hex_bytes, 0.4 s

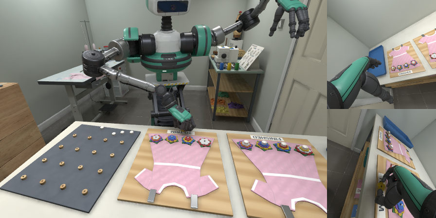R 83 448 648, 2 100 -1, 86 -2 -50, 12, tips 17 27 107, 18 64 108, 7 44 65, -10 41 59, -21 40 53. L 462 43 702, 0 100 0, -13 0 99, 96, tips 15 12 123, 21 -106 124, 4 -106 125, -13 -107 122, -28 -104 102. Base. Camera 1264, -1 45 89, 100 3 0

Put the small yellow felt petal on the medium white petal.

8097F97B4800800800FFF800800800800800800800800800800800800800800800800800800800800800000800800800800800800800800800800800800800800800800800800
